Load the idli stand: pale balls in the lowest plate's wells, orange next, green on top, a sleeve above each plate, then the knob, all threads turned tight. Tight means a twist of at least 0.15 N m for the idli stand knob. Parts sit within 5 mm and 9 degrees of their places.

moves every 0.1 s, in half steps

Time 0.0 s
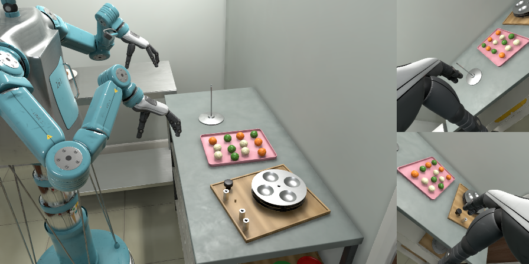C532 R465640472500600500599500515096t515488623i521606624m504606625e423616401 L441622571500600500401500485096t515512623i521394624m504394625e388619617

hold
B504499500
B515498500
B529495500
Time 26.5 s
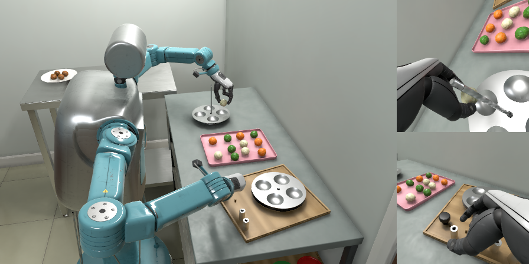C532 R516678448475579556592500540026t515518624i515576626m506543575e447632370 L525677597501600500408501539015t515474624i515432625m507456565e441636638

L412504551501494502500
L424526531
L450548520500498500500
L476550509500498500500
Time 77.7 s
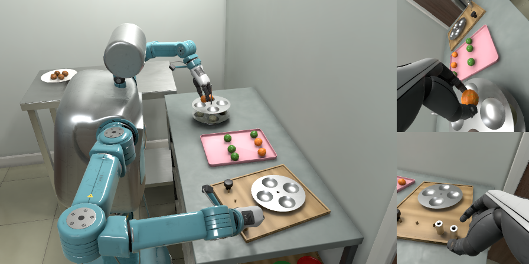C532 R526678417491579561599500515026t515518624i515575626m506543575e436635370 L503667585516598509447501585017t515477625i515434625m507455564e426633640

L474546529
L490538510501504502500
L498522501
hold
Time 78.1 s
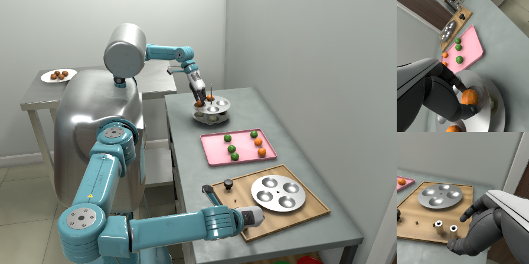C532 R526678417491579561599500515026t515518624i515575626m506543575e436635370 L500674588515598508452500588017t515477625i515434625m507455564e421634640

hold
hold
Lt500496499i500503499
L500496500t500499500i500501500
L500494500t500501500i500499500
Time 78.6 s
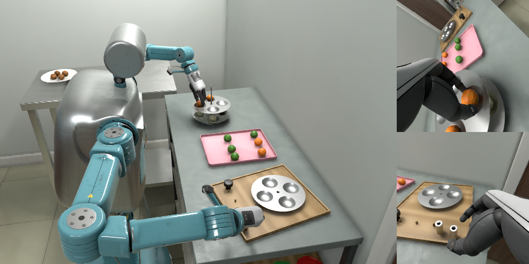C532 R526678417491579561599500515026t515518624i515575626m506543575e436635370 L500674588515598508452500588018t515477624i515434625m507455564e421634640

L500490500t500502500i500499500
L500480500t500502500i500498500
L505468496t500504500i500495500m500500502
L520456481498498501500t500508500i500489500m500501505
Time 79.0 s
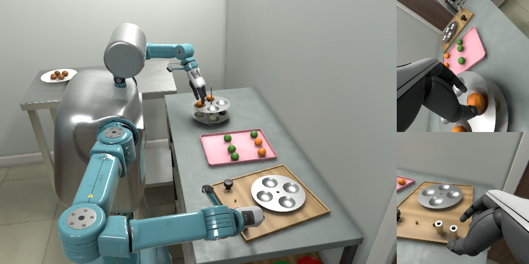C532 R526678417491579561599500515026t515518624i515575626m506543575e436635370 L500670588515598508452500588022t515480625i515431625m507455564e422633640

L539456466498496504500t500506500m500500506
L559478446497494505500m500500506e591488488
L573506435497494505500m500501505e599490482
L578522428497494505500
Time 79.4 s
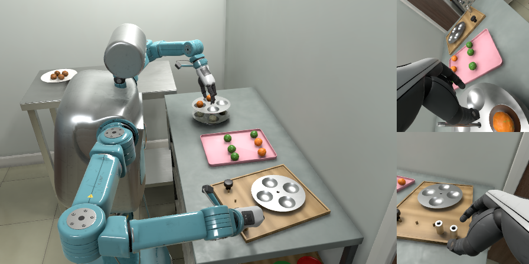C532 R526678417491579561599500515026t515518624i515575626m506543575e436636370 L511665578512599507449500586032t515485625i515422625m507456572e439631638

L580526427497494505500
L579526426495492504500
L580528427495492504500
L578526428495492504500m499500501
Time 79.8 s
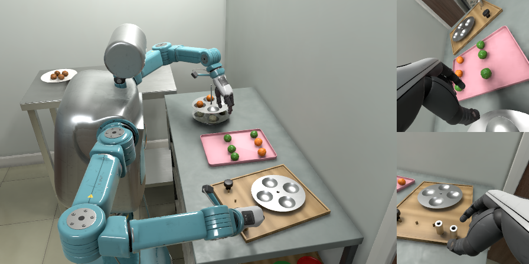C532 R526678417491579561599500515026t515518624i515575626m506543575e436636370 L527671562507600505445500583032t515486625i515422625m507457573e460632629

L578526428495494504500e582502439
L578526428495494504500
L580526427495492504500
L577528430497492505500
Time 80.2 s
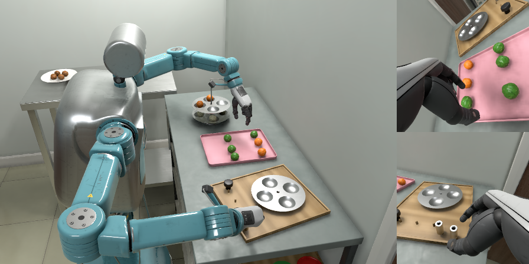C532 R526678417491579561599500515026t515518624i515575626m506543575e436635370 L544676547503600502441500581032t515486625i515422625m506457574e477633615

L573526435498494504500
L556520452497496503500
L536512468497496500500
L517506486
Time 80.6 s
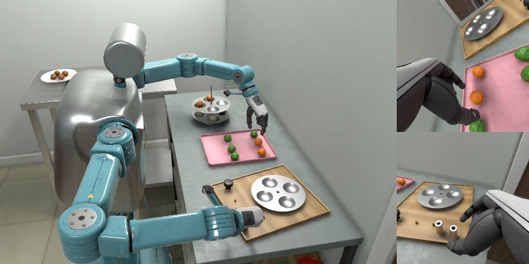C532 R526678417491579561599500515026t515518624i515575626m506543575e436635370 L556680536500600500438500578032t515486625i515422625m506457574e487636601

hold
L501502502500500500500
hold
L500500500
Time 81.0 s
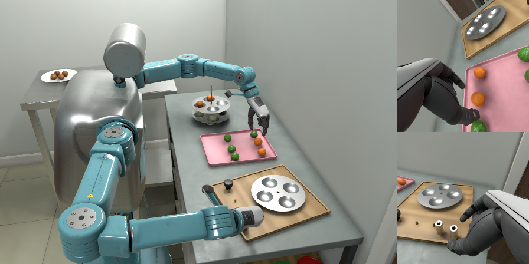C532 R526678417491579561599500515026t515518624i515575626m506543575e436635370 L556680536500600500438500578032t515486625i515422625m506457574e487636600

L502506496t500495500i500505500
L510516490
L511530488t500495500i500505500
L508540491t500495500i500505500e505514491
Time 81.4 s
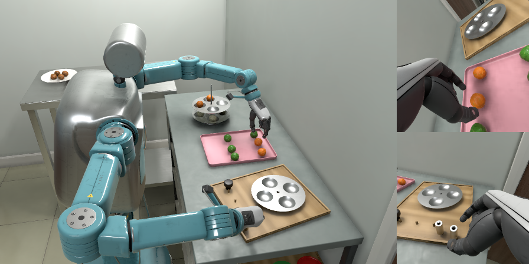C532 R526678417491579561599500515026t515518624i515575626m506543575e436635370 L558683534500600500438500578025t515481625i515426625m506457574e488638598

L505542496t500495500i500505500
L502538499t500495500i500505500
L500528500t500495500i500505500
Lt500495500i500506500
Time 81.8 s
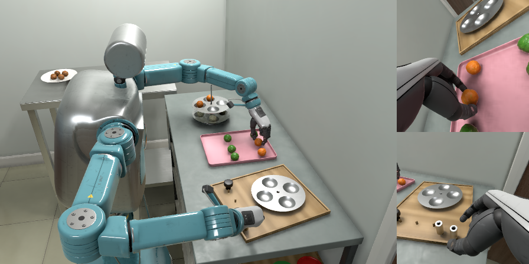C532 R526678417491579561599500515026t515518624i515575626m506543575e436635370 L558691534500600500438500578017t515476625i515431626m506457574e489641598

Lt500498499i500502499
Lt500494498i500506498m500500498
Lt501493498i501507498m501500497
Lm501500497
Lm500500497
